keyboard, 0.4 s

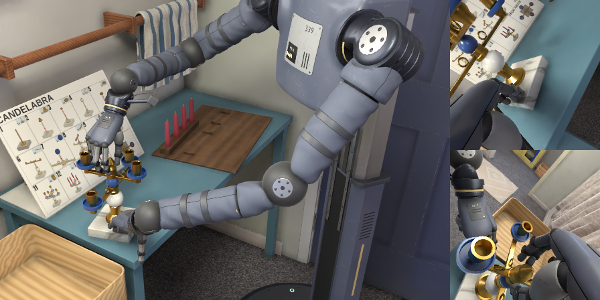R -281 679 1101, 0 100 0, -42 0 -91, 34, tips 15 22 124, 24 71 126, 6 72 125, -10 40 66, -21 39 60. L -219 850 998, -17 98 10, 48 17 -86, 96, tips 15 12 123, 21 -106 124, 4 -106 125, -13 -107 122, -28 -104 102. Base. Camera 882, 1 49 87, 100 -3 0

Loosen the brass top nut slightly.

R> f6
